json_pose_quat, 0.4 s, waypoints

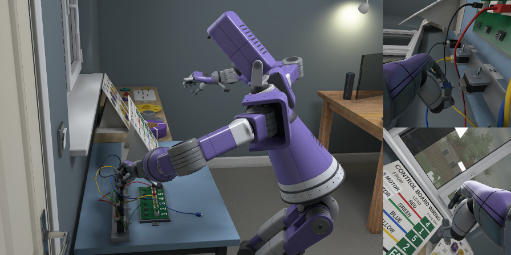R 468 -424 335, 71 -7 -70, 65 44 62, 14, tips 17 27 106, 17 67 108, 7 43 74, -10 40 66. L 604 175 98, 76 18 -63, -34 93 -13, 5, tips 18 -33 107, 18 -59 108, 6 -45 62, -10 -43 55. Base. Camera 0 1576 843, 20 -92 -32, -97 -22 3
{"right": {"position": [0.468, -0.424, 0.335], "rotation": [0.347, 0.498, 0.775, 0.175], "gripper": 0.014, "thumb": [0.017, 0.027, 0.106], "index": [0.017, 0.067, 0.108], "middle": [0.007, 0.043, 0.074], "ring": [-0.010, 0.040, 0.066]}, "left": {"position": [0.604, 0.175, 0.098], "rotation": [0.431, -0.183, 0.883, 0.015], "gripper": 0.005, "thumb": [0.018, -0.033, 0.107], "index": [0.018, -0.059, 0.108], "middle": [0.006, -0.045, 0.062], "ring": [-0.010, -0.043, 0.055]}, "base": [0.000, 0.000, 0.000]}

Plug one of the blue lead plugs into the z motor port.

{"right": {"position": [0.467, -0.424, 0.334], "thumb": [0.017, 0.026, 0.107], "index": [0.017, 0.068, 0.107], "ring": [-0.010, 0.041, 0.066]}, "left": {"position": [0.604, 0.174, 0.094], "rotation": [0.431, -0.183, 0.884, 0.014], "gripper": 0.000, "thumb": [0.018, -0.041, 0.103], "index": [0.020, -0.049, 0.102], "middle": [0.006, -0.045, 0.063]}}
